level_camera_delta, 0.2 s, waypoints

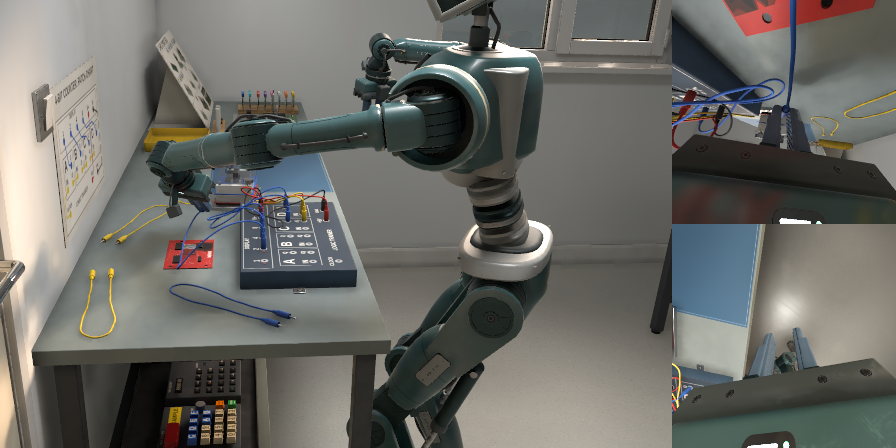R 112 442 1933, -8 99 14, 84 -1 55, 26. L -288 569 1555, 24 72 65, -94 0 35, 9. Base. Camera 628, 1 36 93, 100 -4 0

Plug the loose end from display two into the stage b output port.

R500500500 L522439491485508506491 B500500500
